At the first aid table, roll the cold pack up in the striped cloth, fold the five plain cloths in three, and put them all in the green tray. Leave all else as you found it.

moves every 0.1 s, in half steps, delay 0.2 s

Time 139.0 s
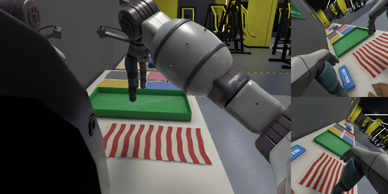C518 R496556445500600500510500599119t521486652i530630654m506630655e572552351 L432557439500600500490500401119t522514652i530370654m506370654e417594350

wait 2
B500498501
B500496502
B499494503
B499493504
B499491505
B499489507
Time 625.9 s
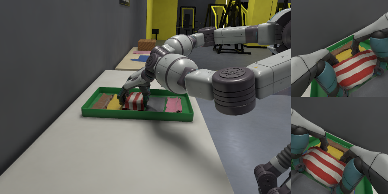C518 R492604575499598480400500501081t521504653i530606655m506604654e603531663 L490606544504598519598500481080t522495654i529394655m506395654e566550424

hold
hold
hold
Rt501521499i500488499m500495499 L500502502t500480499i500512499m500508499
Rt500512501i500496501m500501500 Lt500489500i500504500m500501500
Rt500500501i500507500m500510500 Lt500501500i500493500m500491500
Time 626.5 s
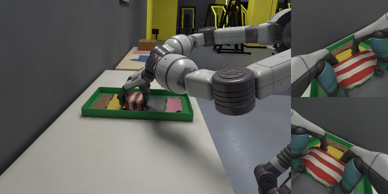C518 R492604575500598480400500501081t521504653i530606655m505604654e603531663 L490606544504598519598500481080t522495653i529394654m506395654e566550424

Rt500494500i500512500m500514500 Lt500507500i501488500m500487500
Rt500491499i500511499m500512500 Lt500509500i501489500m500487500
Ri500506500m500506500 Lt500506500m500494500
Rt500497500 L500500498i500499500
hold
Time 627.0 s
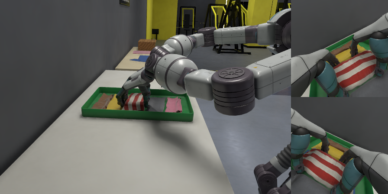C518 R492605575500598480400500501101t521498653i530619655m505619655e603531663 L490606544504598519598499481101t521503653i530381655m506381654e566550424

Ri500499500
R500498500 L500498500
R500496500 L500496500
R500494500 L500494500
R500494500 L500494500
hold
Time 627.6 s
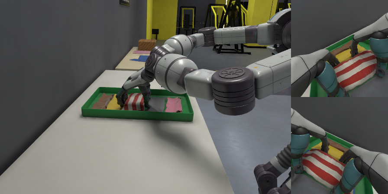C518 R492604575500598480400500501101t521497654i530618655m505619655e603531663 L490605544504598519598499481100t521503653i530382655m506381654e566549424

R500496500 L500496500
hold
hold
R500500500
hold
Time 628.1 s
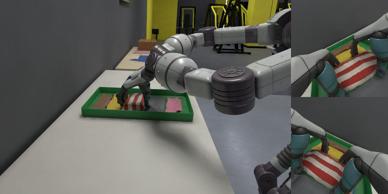C518 R492603575500598480400500501101t521497654i530618655m505619655e603531663 L490604544504598519598499481100t521503653i530382655m506381654e566549424

hold
R500496500 L500496500
R500490500 L500490500
R500484500 L500484500
R500480500 L500480500
R500476500 L500476500
R500474500 L500472500
R500472500e500482502 L500470500
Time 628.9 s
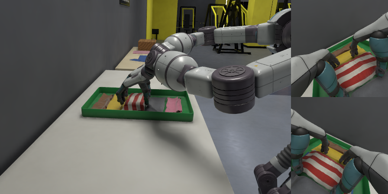C518 R492600575500598480400500501101t521497654i530618655m505619655e603529663 L490601544504598519598499481100t521503653i530382655m506381654e565547424

R500472500 L500470500
R500470500 L500472500
R500474500 L500474500e496480499
R500474500 L500474500
R500476500 L500476500
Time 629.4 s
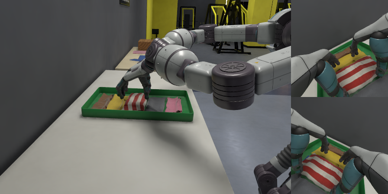C518 R492592575500598480400500501101t521497654i530618655m505619655e603525664 L490593544504598519598499481100t521503653i530382655m506381654e565544423

R500482500 L502484500
R498486500 L500488500
hold
hold
hold
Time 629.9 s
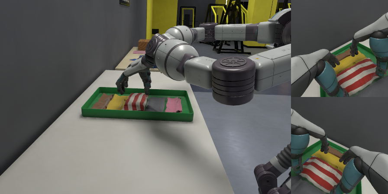C518 R492587575500598480400500501101t521497654i530618655m505619655e603524664 L490589544504598519598499481100t521503653i530382655m506381654e564542423

hold
R508494502t500498500i500503500m500503500 L507492497t500502500i500498500m500498500
R516484504502500498500t500494500i500507500m500506500 L514484493498498502500t500506500i500494500m500494500
R525472508504502499500t500491499i500508500m500509500 L524472487496498501500t500509499i500491500m500491500
R534464512504502499500t501492498m501509500 L531464482496498501500t500509498i500494500m500490500
R544460516506502499500i500505499e526474522 L538456478496498501500i500495499m500494500
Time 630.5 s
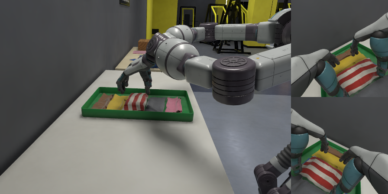C518 R495585575500598481400500501114t521491653i530625655m505625655e605522665 L493586543504598518598500482113t521509653i530375655m506376655e565540422

R547456517506502499500e528470523 L545454475494496501500
R551458520506502499500e533474526 L547456474494496501500t500501500
R553462520506504499500e533480524 L547462472494496501500e508470473
R552466522506502499500e535482525 L548466470494496501500
R552466522506502499500e537482525 L548468468492498500500
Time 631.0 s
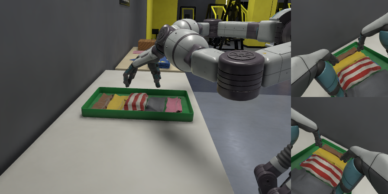C518 R506575580499599486400500503119t522487652i530628654m506630655e613516672 L502576537502599514599501484119t521514652i530371654m506370655e567534415

R554472525505502497500e539484525 L551472466
R556472523505502497500 L551472466494498499500
R556472525505500497500 L551474465494498499500
R555474527506500499500 L549472464494498499500
R557476529506500499500 L551474465494498499500
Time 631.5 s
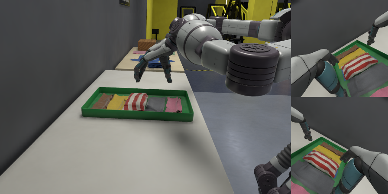C518 R522566587500600491400500505119t522486652i530628654m506630655e623513678 L516567527500600509599501487119t521514652i530370654m506370655e571529406

R557476529504502499500 L552476463494498499500
R559476530505502497500 L554480461494498501500e520478468
R560480532505502497500e552488522 L553482459494498501500e522476466
R560482532506502499500 L554482459494498499500
R560484532 L553484457494498499500
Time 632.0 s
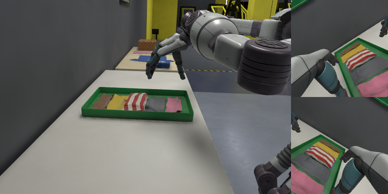C518 R537561594500600496400500507119t522486652i530628654m506630655e637511685 L530562517499600504599501489119t521514652i530370654m506370655e576525398

R555488529505500497500 L550490460494498499500
R549492528505500497500 L543492465494498499500
R536494521 L532496475
R525498516 L522498483
R512498509502500498500 L510500490
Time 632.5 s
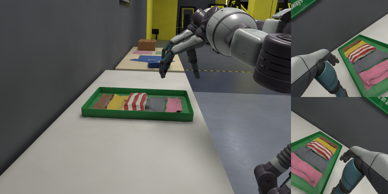C518 R550558601500600499400500507119t522486652i530628654m506630655e651511689 L541558508499600501600501490119t521514652i530370654m506370655e582522390

hold
R498500500
hold
hold
L502500500
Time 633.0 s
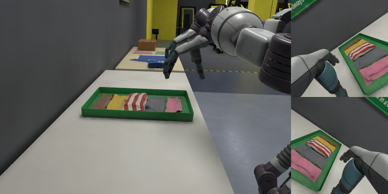C518 R552557603500600500400500507119t522486652i530628654m506630655e652511690 L543558506500600500600501490119t521514652i530370654m506370655e583522389

hold
L502500500
hold
hold
hold
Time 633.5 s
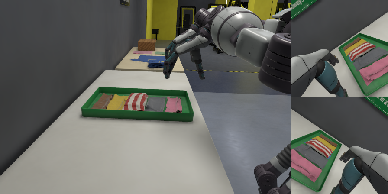C518 R552557603501600500400500507119t522486652i530628654m506630655e652511690 L544558506500600500600500490119t521514652i530370654m506370655e583522389

hold
hold
hold
hold
hold
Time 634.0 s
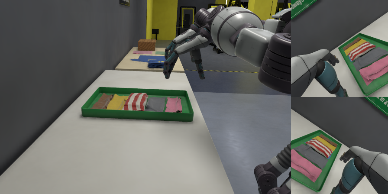C518 R552557603500600500400500507119t522486652i530628654m506630655e652511690 L544558506500600500600500490119t521514652i530370654m506370655e583522389

hold
hold
hold
hold
hold
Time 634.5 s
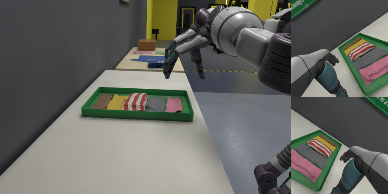C518 R552557603500600500400500507119t522486652i530628654m506630655e652511690 L543558506500600500600500490119t521514652i530370654m506370655e583522389

done
